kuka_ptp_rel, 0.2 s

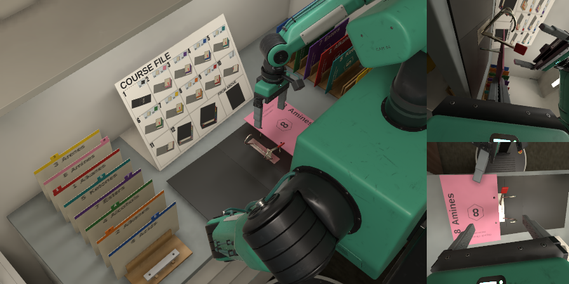R joints 86 49 -119 111 90 -57 53, 458 -217 981, -17 18 -97, -8 98 19, 110. L joints 28 -8 -115 75 -61 -82 19, 340 -249 905, 90 -44 -2, 2 0 100, 2. Torso joints 835. Base. Camera -86 574 2086, 42 -43 -79, -72 -70 0

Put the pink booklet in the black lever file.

L: PTP_REL {A1 -0.09, A2 0.48, A3 0.89, A4 1.30, A5 1.94, A6 1.03, A7 -0.65}
L: GRIP(0.0)
